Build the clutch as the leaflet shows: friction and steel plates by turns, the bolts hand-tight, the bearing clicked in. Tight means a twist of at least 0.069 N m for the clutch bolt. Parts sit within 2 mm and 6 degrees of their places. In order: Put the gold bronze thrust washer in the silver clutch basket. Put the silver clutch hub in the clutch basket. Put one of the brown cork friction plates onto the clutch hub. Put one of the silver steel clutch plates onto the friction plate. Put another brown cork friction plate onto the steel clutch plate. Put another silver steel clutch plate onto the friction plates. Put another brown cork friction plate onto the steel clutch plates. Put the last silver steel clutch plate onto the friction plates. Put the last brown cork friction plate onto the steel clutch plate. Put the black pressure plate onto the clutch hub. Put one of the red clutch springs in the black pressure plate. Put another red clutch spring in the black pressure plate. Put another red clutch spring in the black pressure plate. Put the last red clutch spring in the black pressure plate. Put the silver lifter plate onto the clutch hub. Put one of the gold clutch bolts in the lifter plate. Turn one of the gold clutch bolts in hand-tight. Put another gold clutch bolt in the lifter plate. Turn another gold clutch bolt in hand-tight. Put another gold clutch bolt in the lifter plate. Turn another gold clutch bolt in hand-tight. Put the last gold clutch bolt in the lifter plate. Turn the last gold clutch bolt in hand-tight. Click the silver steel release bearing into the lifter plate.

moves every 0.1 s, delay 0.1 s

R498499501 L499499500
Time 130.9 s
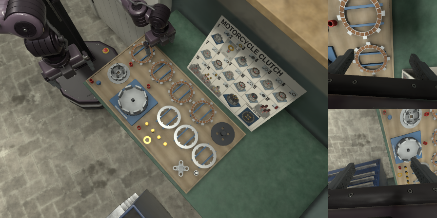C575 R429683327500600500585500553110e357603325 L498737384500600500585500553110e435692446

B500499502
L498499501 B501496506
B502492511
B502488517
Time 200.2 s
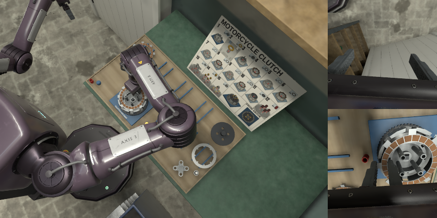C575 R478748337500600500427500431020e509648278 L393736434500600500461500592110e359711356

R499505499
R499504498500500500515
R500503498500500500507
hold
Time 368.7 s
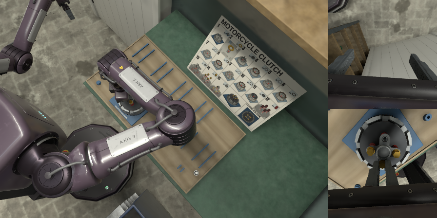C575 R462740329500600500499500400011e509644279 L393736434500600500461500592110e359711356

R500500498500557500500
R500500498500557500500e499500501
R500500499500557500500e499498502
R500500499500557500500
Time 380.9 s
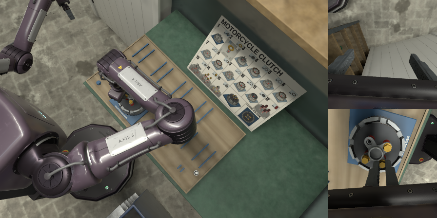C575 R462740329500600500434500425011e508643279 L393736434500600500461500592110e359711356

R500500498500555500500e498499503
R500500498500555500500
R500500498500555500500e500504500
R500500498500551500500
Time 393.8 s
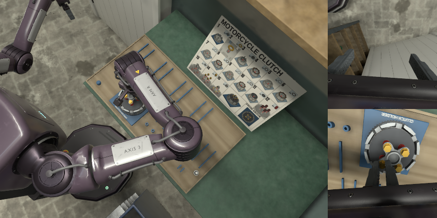C575 R474740328500600500414500551017e512648269 L393736434500600500461500592110e359711355

hold
hold
hold
R499499500500476500500e499494504
R499499500500452500500
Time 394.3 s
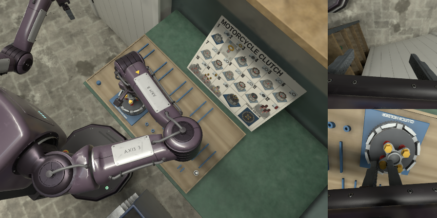C575 R474740328500600500412500547019e512646270 L393736434500600500461500592110e359711355

R499499499500444500500
R500500499500443500500e500491502
R500500499501443500500
R499499499500443500500e498489505
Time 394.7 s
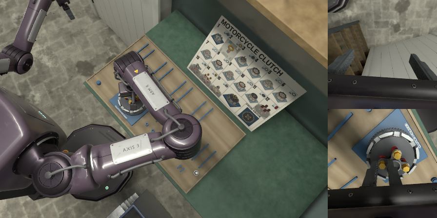C575 R474740328500600500407500464019e512643271 L393736434500600500461500592110e359711355

R499499498500443499500
R500499499500443499500
R500500499500443500500e497491505
R500499499500443500500
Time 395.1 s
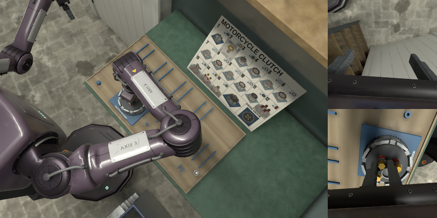C575 R474740328500600500468500405019e511638272 L393736434500600500461500592110e359711355

R500499499500443500500
R499499499500443500500e496490506
R500499499500443500500
R499499499500443500500
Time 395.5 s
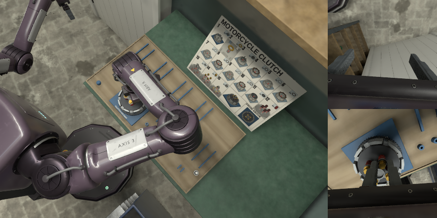C575 R474740328500600500542500409019e510635274 L393736434500600500461500592110e359711355

R500500499500443500500e496489505
R500500499500443500500
R499499499500443500500
R499499498500443500500e499498502
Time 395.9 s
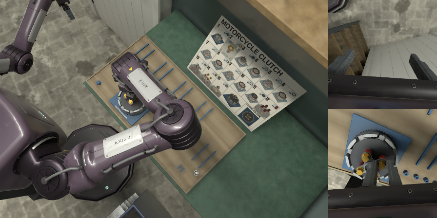C575 R474740328500600500599500485019e507629276 L393736434500600500461500592110e359711356

R500499499500443500500
R500500499500444500500e501502500
R500499499500444500500
R500499499500443500500e500502501
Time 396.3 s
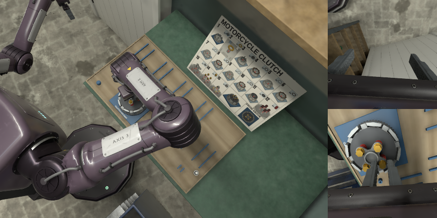C575 R474740328500600500575500566019e507629276 L393736434500600500461500592110e359711355

R500499499500443500500
R500500498500447500481
R500500499500467500500
R499499500500488500500
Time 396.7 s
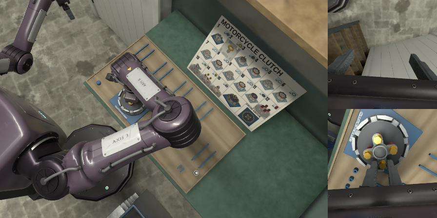C575 R474740328500600500505500600019e507627276 L393736434500600500461500592110e359711355

hold
hold
hold
R500500498500505500500
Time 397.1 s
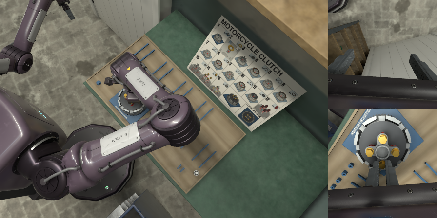C575 R474740328500600500501500600011e507627277 L393736434500600500461500592110e359711355

R500500498500525500500
R500500498500546500500
R500500499500555501500
R500500499500557501500
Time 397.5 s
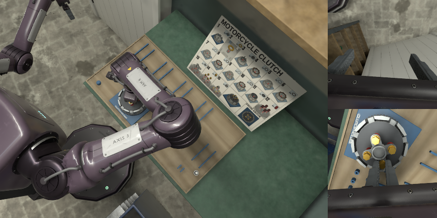C575 R474740328501600500537500593011e508630275 L393736434500600500461500592110e359711355

R500500498500557500500
R500500498500557500500
R500500499500557500500e503509497
R499500499500557500500
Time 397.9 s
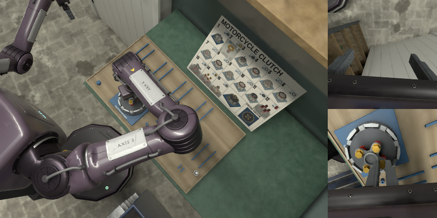C575 R474740328500600500595500532011e510636273 L393736434500600500461500592110e359711355

R499500499500556500500
R500500499500556500500
R500500498500557500500e501508499
R500500498500557500500
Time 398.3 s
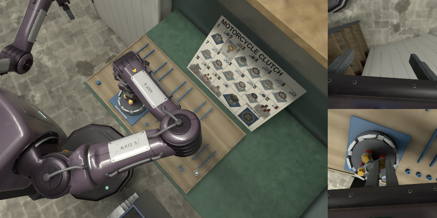C575 R474740328500600500579500439011e511641271 L393736434500600500461500592110e359711355

R499500499500557500500
R500500499500557500500
R500500499500557500500e501507499
R500500499500557500500e499498502
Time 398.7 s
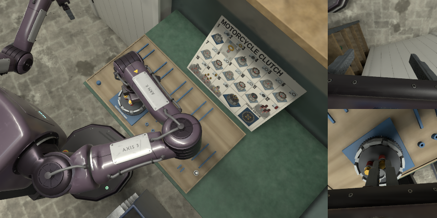C575 R474740328500600500515500401011e512645270 L393736434500600500461500592110e359711355

R499500499500557500500e499496503
R499500499500557500500
R500500499500557500500e499500502
R500500499500557500500e499497503 Le502498501
